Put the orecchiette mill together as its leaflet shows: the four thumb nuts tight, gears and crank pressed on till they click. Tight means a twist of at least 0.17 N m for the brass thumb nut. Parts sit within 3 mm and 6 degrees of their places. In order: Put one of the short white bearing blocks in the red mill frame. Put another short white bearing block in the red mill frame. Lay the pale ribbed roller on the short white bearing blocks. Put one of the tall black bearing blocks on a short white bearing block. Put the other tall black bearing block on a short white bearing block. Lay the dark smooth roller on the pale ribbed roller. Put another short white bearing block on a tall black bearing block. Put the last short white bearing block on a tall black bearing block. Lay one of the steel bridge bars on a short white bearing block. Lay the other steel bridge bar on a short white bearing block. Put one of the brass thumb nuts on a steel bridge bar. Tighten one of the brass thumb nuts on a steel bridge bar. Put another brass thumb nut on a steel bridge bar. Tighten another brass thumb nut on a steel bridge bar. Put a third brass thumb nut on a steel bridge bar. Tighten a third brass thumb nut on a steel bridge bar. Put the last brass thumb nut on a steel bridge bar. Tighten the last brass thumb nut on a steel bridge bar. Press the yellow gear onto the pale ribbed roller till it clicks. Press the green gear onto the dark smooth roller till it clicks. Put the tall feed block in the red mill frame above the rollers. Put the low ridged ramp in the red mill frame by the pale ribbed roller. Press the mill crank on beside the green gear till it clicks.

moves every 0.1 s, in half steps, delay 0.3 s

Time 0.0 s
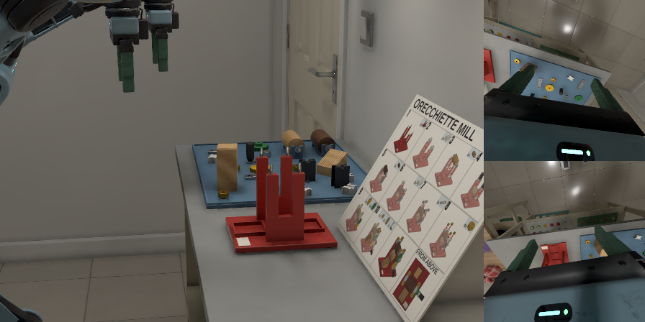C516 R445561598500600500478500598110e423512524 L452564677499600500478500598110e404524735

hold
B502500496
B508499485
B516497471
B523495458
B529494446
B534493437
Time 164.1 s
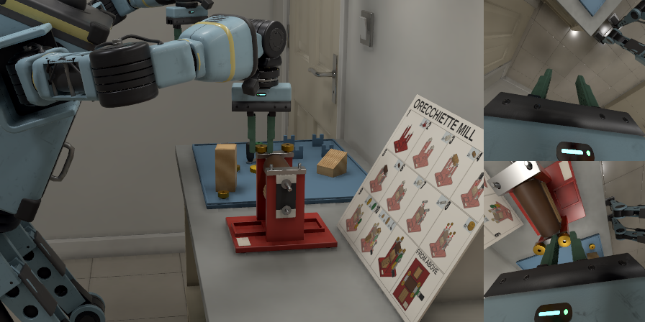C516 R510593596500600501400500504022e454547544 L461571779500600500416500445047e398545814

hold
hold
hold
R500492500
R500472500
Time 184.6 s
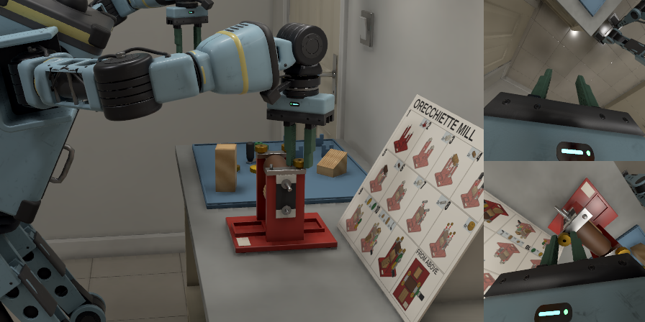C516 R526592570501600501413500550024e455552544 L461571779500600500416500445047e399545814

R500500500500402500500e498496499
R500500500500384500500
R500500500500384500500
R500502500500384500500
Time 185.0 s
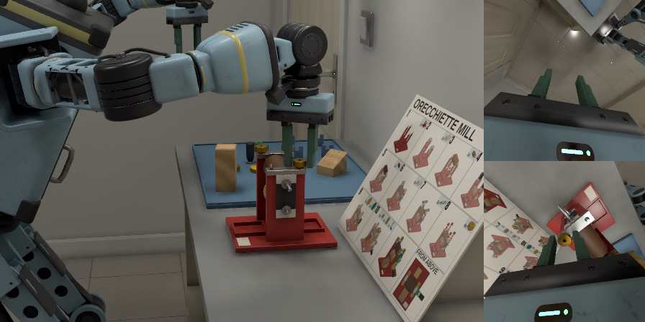C516 R526592570501600501404500527035e455552544 L461571779500600500416500445047e399545814

R500500500500384500500
R500500500500382500500e500496500
R502498501500384500500
R502498501500384500500
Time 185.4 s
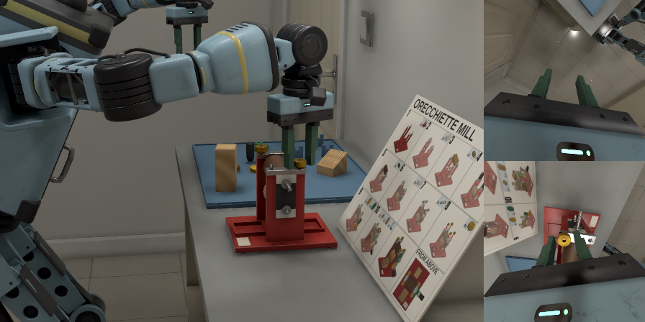C516 R526592570501600501418501443035e455552544 L461571779500600500416500445047e398545814

R500500500500384500500
R500502500500384500500
R500500500500384500500
R499500502500384500500e500498500
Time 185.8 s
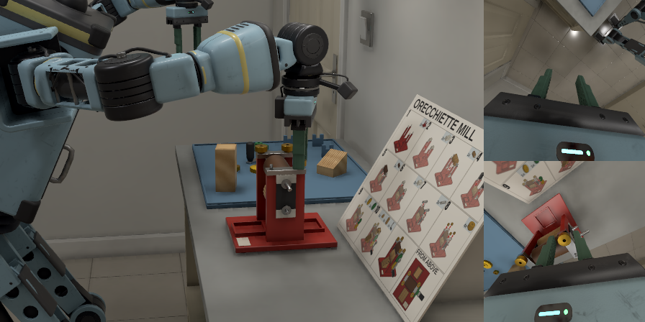C516 R526592570500600501493501400035e455552544 L461571779500600500416500445047e399545814

R499500502500382500500
R500500500500384500500
R500500500500384500500
R500500500500384500500e498496499
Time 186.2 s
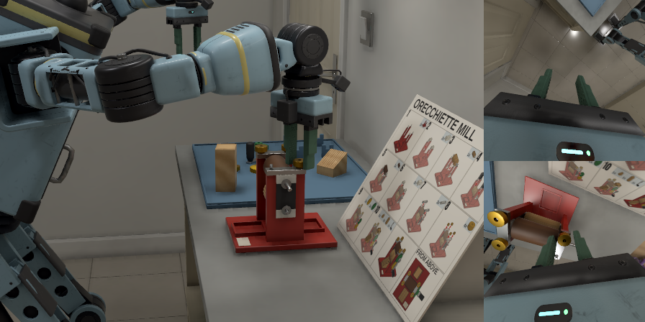C516 R526592571500600501573501431035e455552544 L461571779500600500416500445047e399545814

R498500499500384500500
R498500499500382500500
R500500500500384500500
R500500500500384500500
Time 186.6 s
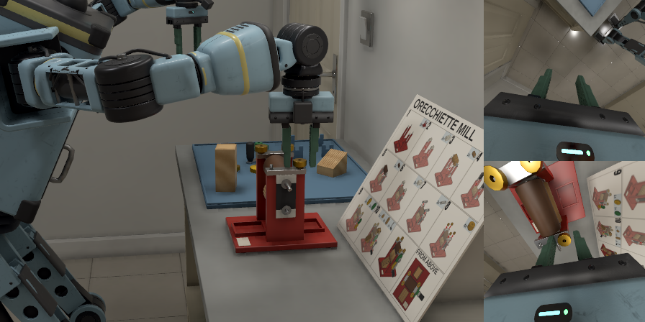C516 R526592571501600501599499513035e455552544 L461571779500600500416500445047e399545814

R500500500500384500500
R500500500500382500500e500496500
R500500500500400500466
R500500500500482500500
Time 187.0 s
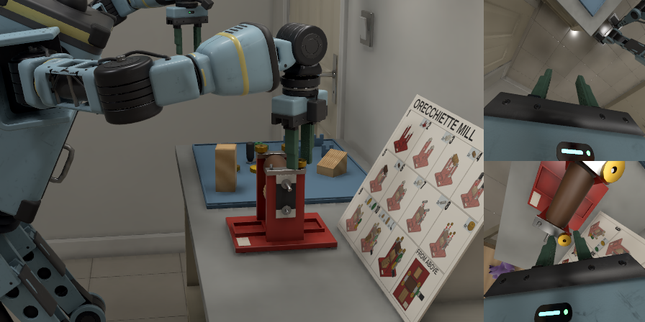C516 R526592571501600501553499585035e455553544 L461571779500600500416500445047e398545814

R500502500499570502500
R500502500500610500500
R500502500500616500500e498496499
R500500500500616500500
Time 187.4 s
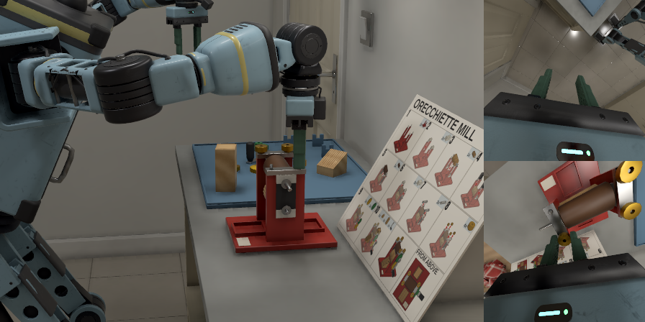C516 R526592570501600501518499598023e455553544 L461571779500600500416500445047e398545814

R500500500500618500500
R500500500500618500500
R500500500500616500500
R500500500500616500500e498494499
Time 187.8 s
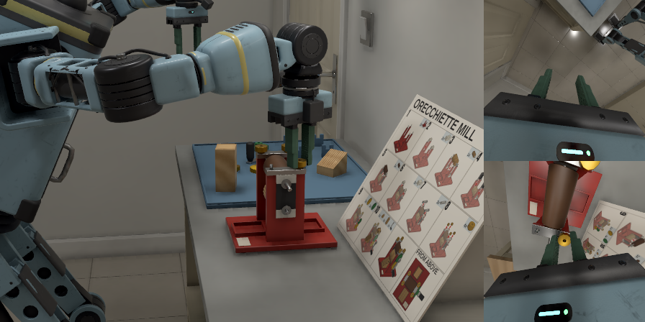C516 R526592571501600501587499549023e455552544 L461571779500600500416500445047e398545814

R500500500500616500500
R500500500500618500500
R500500500500616500500
R500500500500616500500
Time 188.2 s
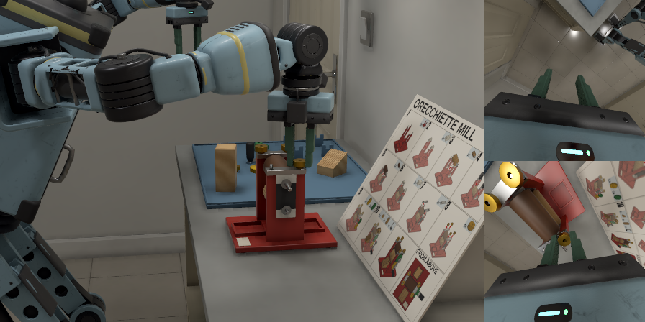C516 R526592571500600501593500463022e455552544 L461572779500600500416500445047e398545814

R500500500500616500500e496498498
R500500500500618500500
R498500499500616500500
R498500499500616500500e496494498
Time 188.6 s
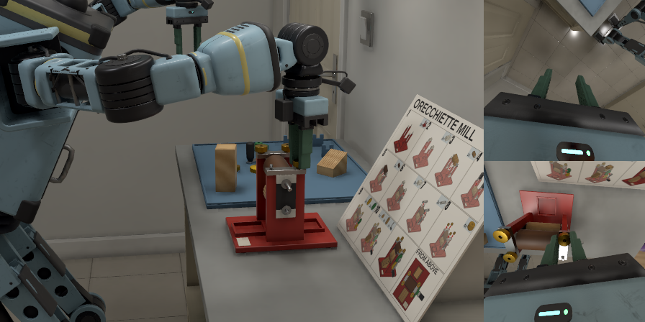C516 R526592571500600501530501405022e455552544 L461571779500600500416500445047e399545814

R498500499500616500500
R498500499500618500500
R498500499500616500500
R498500499500616500500
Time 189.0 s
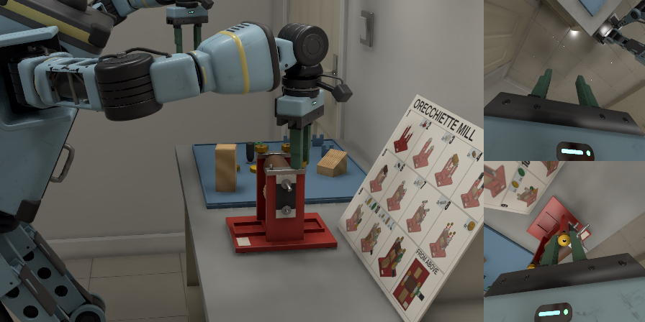C516 R526592570500600501445501416022e455552544 L461571779500600500416500445047e398545814

R498500499500616500500
R498500499500618500500e498492499
R498500499500610500500
R498500499500568500500
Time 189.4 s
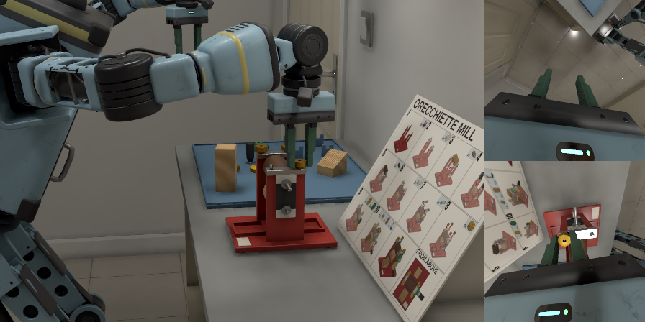C516 R526592570500600501401501489022e455552544 L461572779500600500416500445047e398545814

R500500500500524500500
hold
hold
R498500499500450500512
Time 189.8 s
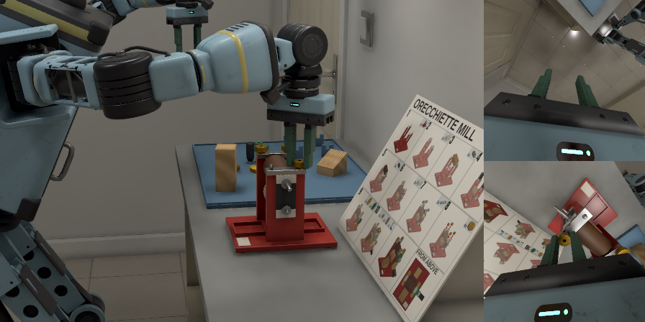C516 R526592570501600501413500550022e455551544 L461572779500600500416500445047e398544814

R500500500500402500500
R500500500500386500500
R502500501500384500500
R502500501500382500500
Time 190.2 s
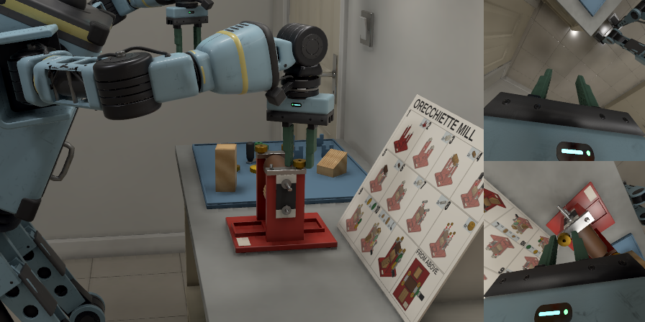C516 R526592570500600501404500527034e455551544 L461571779500600500416500445047e398544814

R500500500500384500500e498494499
R500500500501382498500
R500500500501384498500
R500500500500384500500
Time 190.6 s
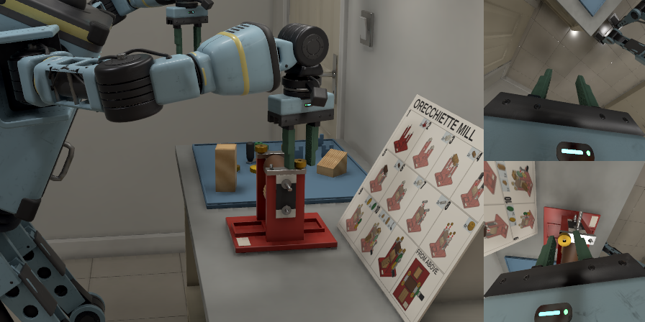C516 R526592570500600501418501442034e455552544 L461571779500600500416500445047e398544814

R500500500500384500500
R502500501500382500500
R500500500500384500500
R499500502500384500500e498494499
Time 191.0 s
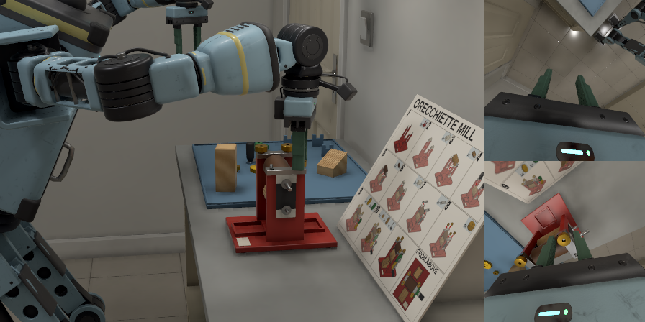C516 R526592570500600501493501400034e455552544 L461571779500600500416500445047e398545814

R499500502500384500500
R500498500501384498500
R500500500501382498500
R500502500500382500500
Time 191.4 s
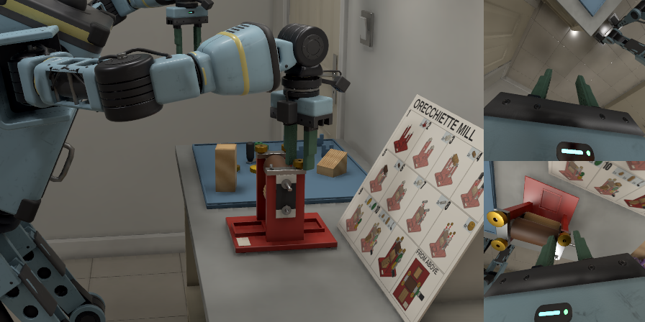C516 R526593571500600501572501431034e455552544 L461572779500600500416500445047e398545814

R500500500500384500500
R500500500500384500500
R498500499500384500500e500496500
R498500499500384500500
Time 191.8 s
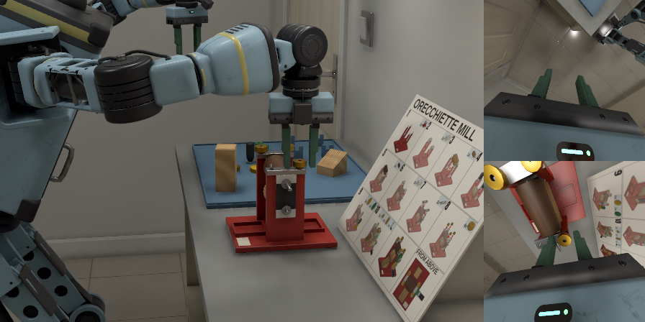C516 R526593571501600501599499513034e455553544 L461571779500600500416500445047e398545814

R500500500500384500500
R500502500498384499500
R500500500498400499466
R498500499500480500500
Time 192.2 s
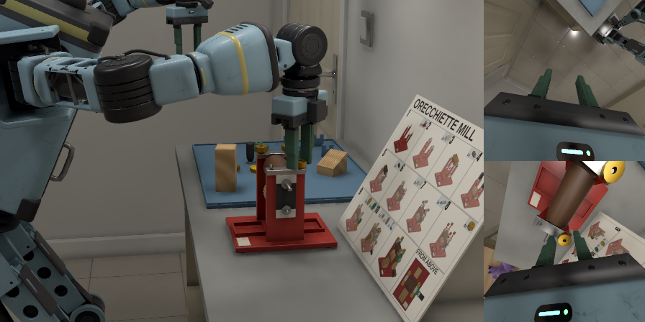C516 R526592571501600502553498585034e455552544 L461571779500600500416500445047e398545814

R500500500500570500500e500494500
R500500500500610500500
R500500500500616500500
R500500500500616500500
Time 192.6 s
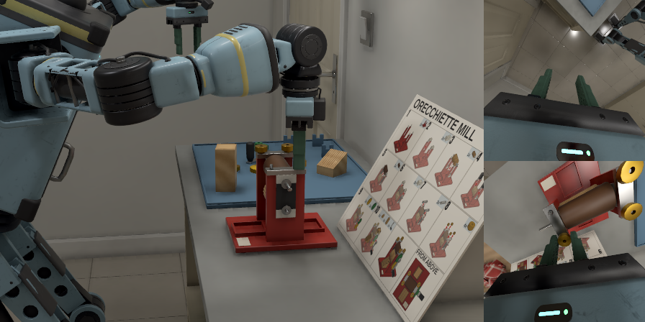C516 R526592570501600501518499598024e455553544 L461571779500600500416500445047e398545814

R500500500500616500500
R500500500502616501500e500494500
R501500498502618501500
R501500498500618500500
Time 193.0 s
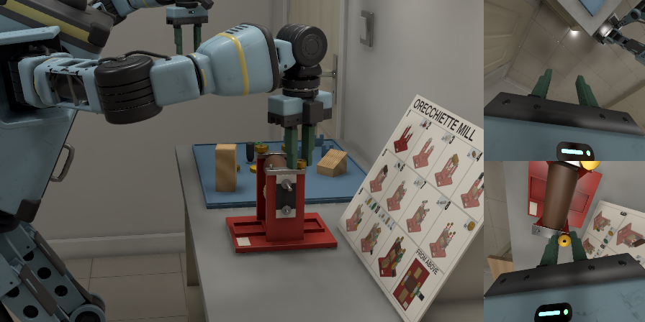C516 R526593571501600501587499549024e455553544 L461571779500600500416500445047e398545814

R501500498500616500500
R501500498500616500500
R499500497500616500500e498492499
R499500497500618500500
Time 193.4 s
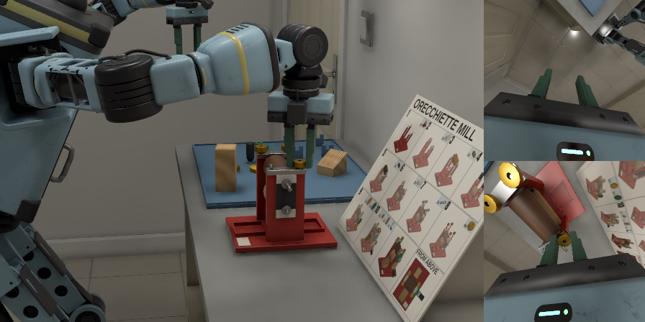C516 R526593571501600501593500463024e455552544 L461571779500600500416500445047e398545814

R498500499500618500500
R498500499500616500500
R498500499500616500500
R498500499500616500500
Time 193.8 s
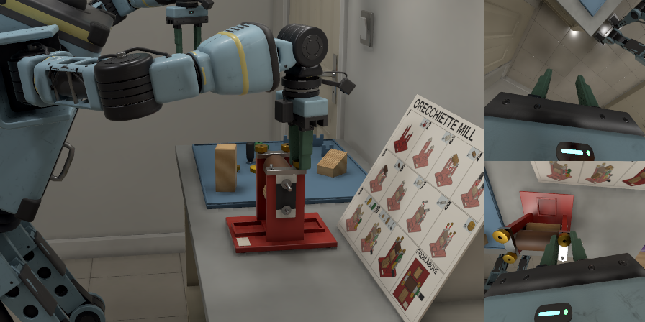C516 R527593571501600501530501405024e455552544 L461571779500600500416500445047e398545814

R498500499500618500500e500492500
R498500499502618501500
R498500499502618501500
R498500499500616500500
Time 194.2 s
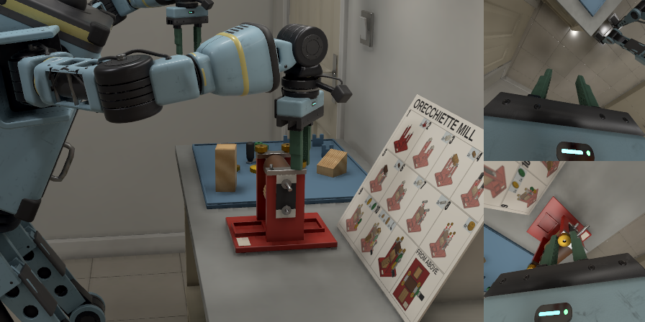C516 R526593570501600501446501416024e455552544 L461571779500600500416500445047e398545814

R498500499499616502500
R498500499500618500500
R498500499500610500500e498492499
R500500500500456500500
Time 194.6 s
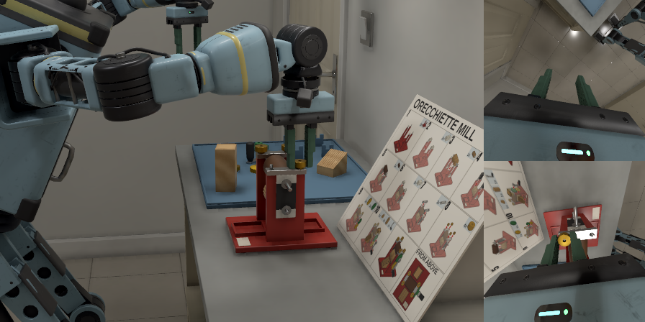C516 R526593570501600501401501488022e455552544 L461571779500600500416500445047e398545814

hold
hold
hold
hold
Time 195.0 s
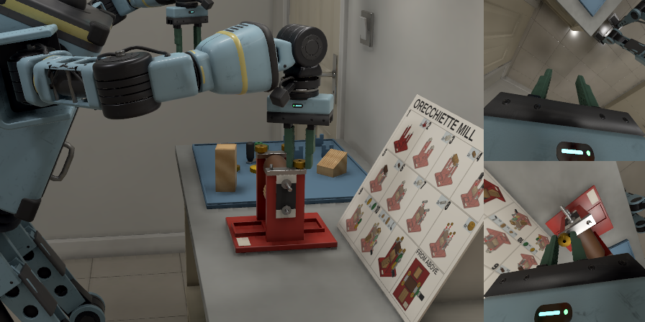C516 R526593570501600501401501517023e454551544 L461571779500600500416500445047e398544814

R499500502500498500513
hold
hold
hold
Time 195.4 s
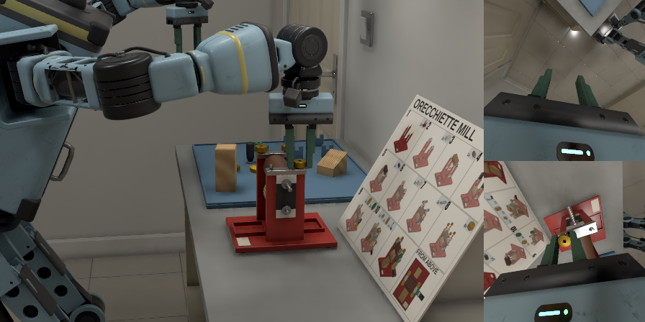C516 R526593570501600501400501502025e455551544 L461571779500600500416500445047e398545814

R500488500
R500466500
R499444508500496500504
R494432524500488500500
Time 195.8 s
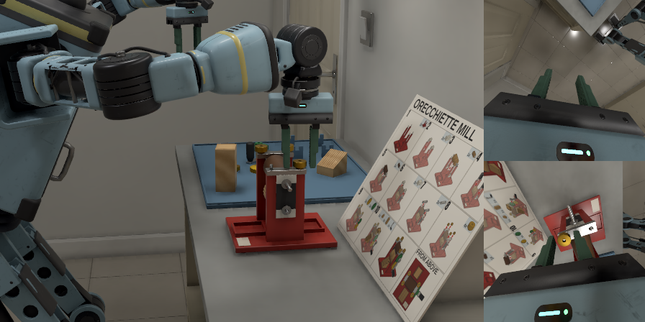C516 R526593570501600501400501501035e455551544 L461571779500600500416500445047e398545814

R490444544500466500500
R485476559499436502500
R483504571499416502500
R481518579500410500500
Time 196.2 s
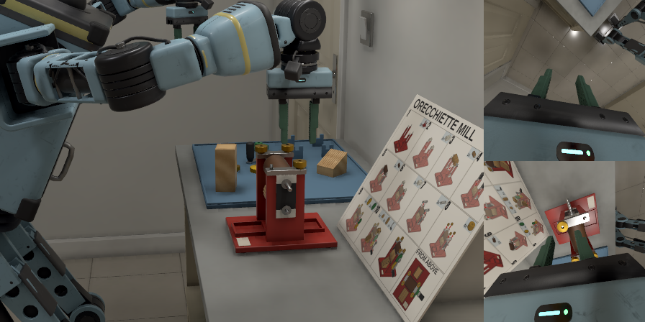C516 R525580574501600501400501493039e456548545 L461571779500600500416500445047e398545814

R480520583500410500500
R477520584500410500500
R478520586502410501500
R478522586502410501500
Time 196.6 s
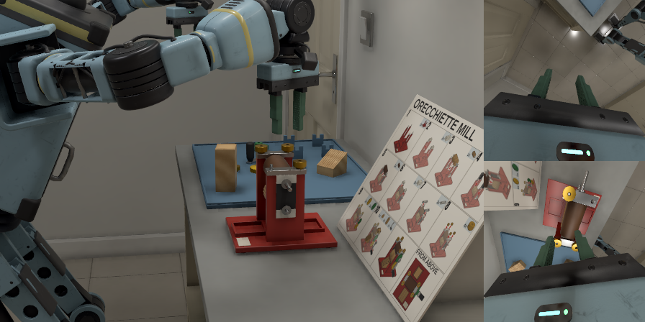C516 R521581590501600501423501436039e459548548 L461571779500600500416500445047e398545814

R479520585500410500500e527502529
R478520586500410500500e529498534
R476520586500412500500
R477520584500412500500
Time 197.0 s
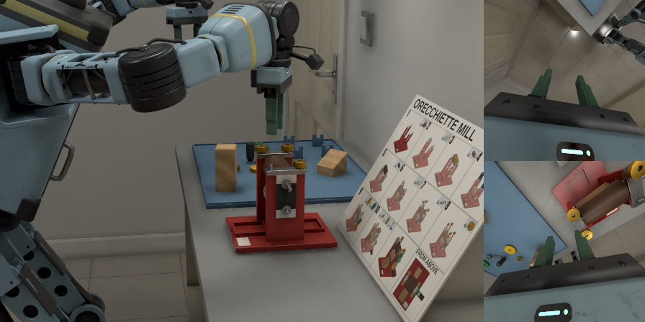C516 R516586608500600501482501402039e464550553 L461571779500600500416500445047e398545814

R479520585500410500500
R479520585500410500500
R478522586501410503500
R478520586501412503500
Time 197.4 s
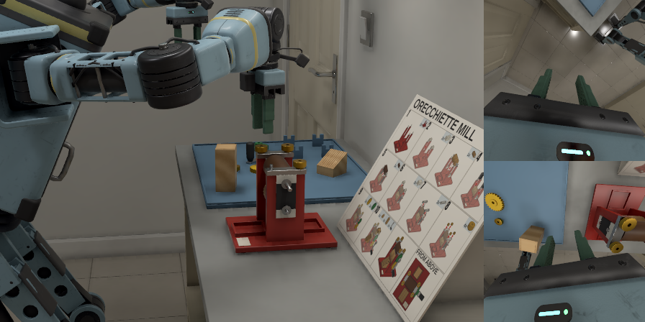C516 R510590627501600500548500412039e470550561 L461571779500600500416500445047e398545814

R478520586500410500500e528504560
R477520584501410498500
R477520584500410500500
R479520585499412502500
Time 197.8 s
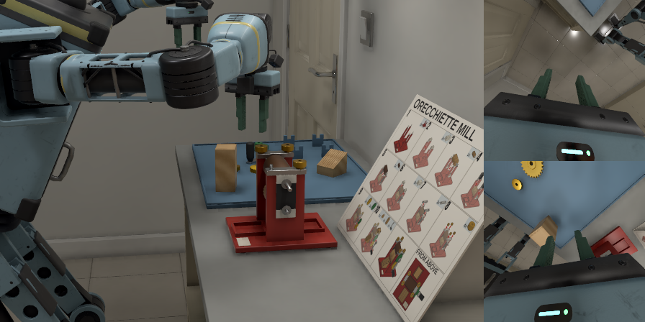C516 R505595646500600500593500463039e477553574 L461571779500600500416500445047e398545814

R480522583502410501500
R480524576502410501500
R481528568500418500500
R483536560500436500500
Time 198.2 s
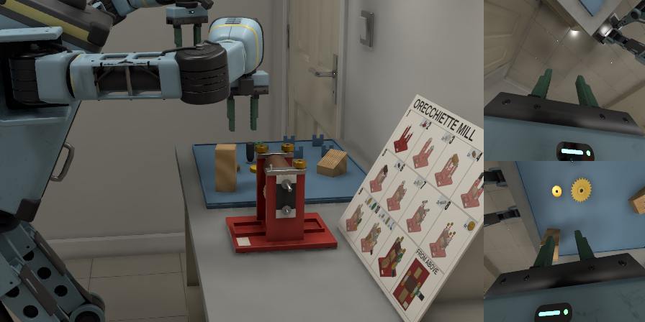C516 R500599665500600500595500530039e482554589 L461571779500600500416500445047e398545814

R487552545500458500500
R494570524500482500500
R497570507
R499550502
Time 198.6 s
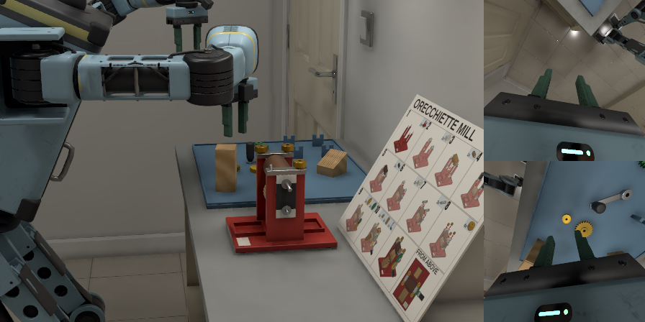C516 R496606679500600500565500576039e484558602 L461571779500600500416500445047e398545814

R500528500
hold
hold
R500500500
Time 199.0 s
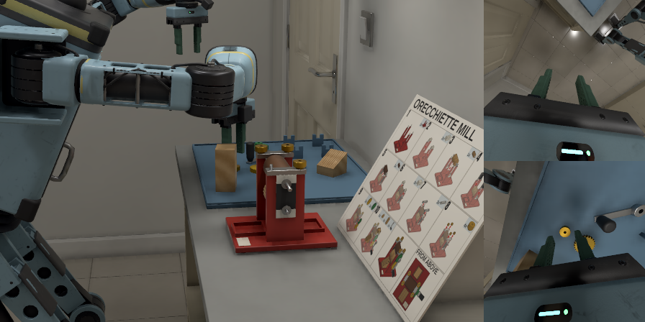C516 R495619681500600499562501579039e484565605 L461571779500600500416500445047e398545814

hold
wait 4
R503514499502496501500
R503530497502492501500
R503536497
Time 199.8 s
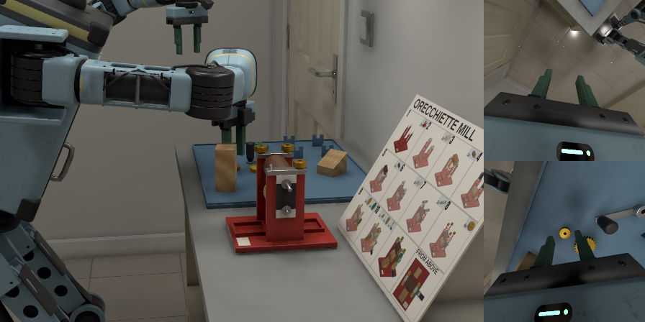C516 R495620681500600500562500578039e484566605 L461571779500600500416500445047e398545814

R501534498
R500522500
R500512500
hold
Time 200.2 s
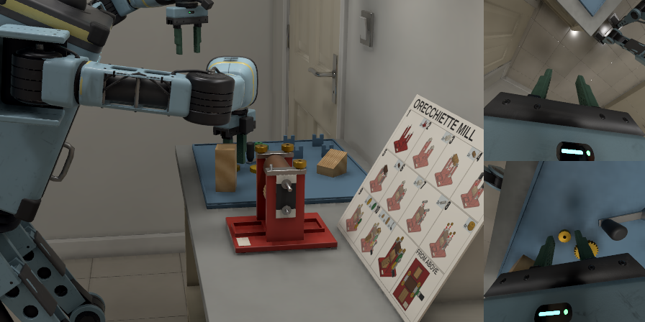C516 R496626680499600500559500580039e484569604 L461571779500600500416500445047e398545814

R500502500
R500500500501500498461
hold
R500500500
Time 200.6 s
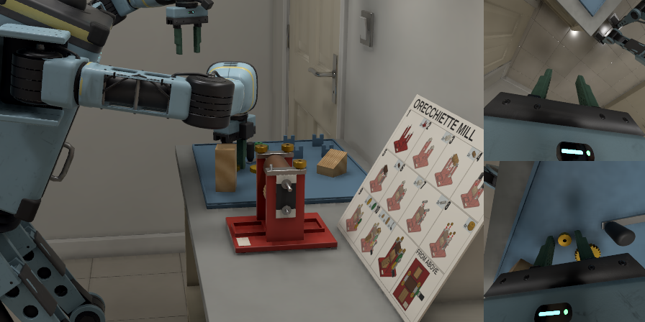C516 R496628680499600500559500581039e484571604 L461571779500600500416500445047e398545814

hold
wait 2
R500478500
R500450500
R501416498
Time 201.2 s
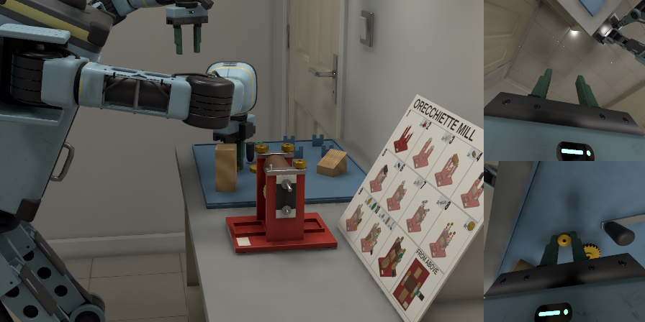C516 R496628680500600501559499580024e484571604 L461571779500600500416500445047e398545814

R502392490e505436493
R507390459499496502500
R512404427499490502500
R516428398500480500500
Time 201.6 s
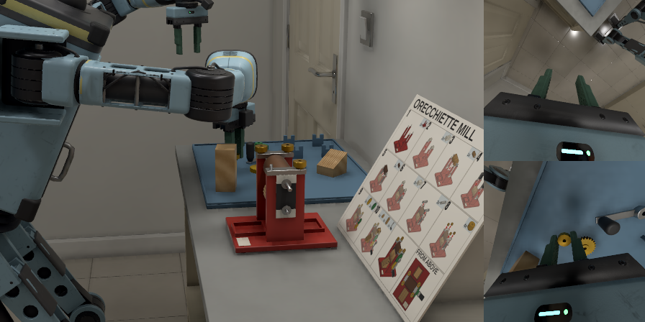C516 R496618680500600501559499581024e484565604 L461571779500600500416500445047e398545814

R517450379500472500500
R518466373499472502500
R518472373499474502500
R519476371497474501500
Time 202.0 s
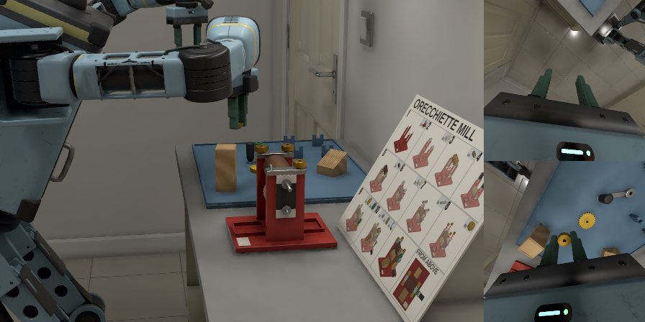C516 R498597666501600501552499585024e483554591 L461571779500600500416500445047e398545814

R519476371498474499500
R519476371500474500500e442492416
R519476371500476500500
R519476371498476499500
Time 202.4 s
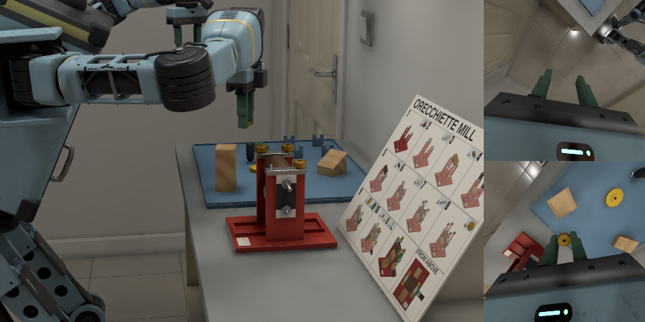C516 R503590638500600501533499594024e474553568 L461571779500600500416500445047e398545814

R519478371497474501500
R519476371497474501500
R519476371498474499500
R518478373500474500500
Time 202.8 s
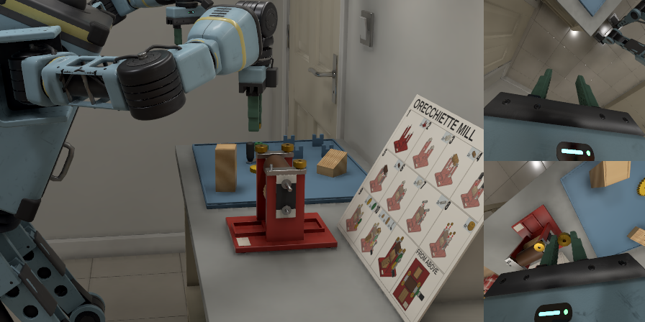C516 R507585609501600501515499599024e462553550 L461571779500600500416500445047e398545814

R516488383500476500500
R512516416498484499500
R506544455498492499500e477508483
R503548482
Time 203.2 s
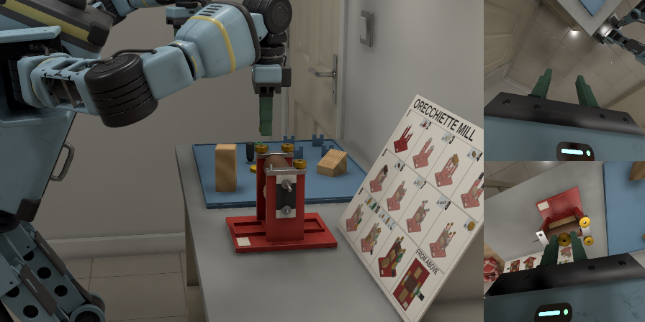C516 R512580581500600502495498600024e451553541 L461571779500600500416500445047e398545814

R502532496
R501516503
hold
R500500500
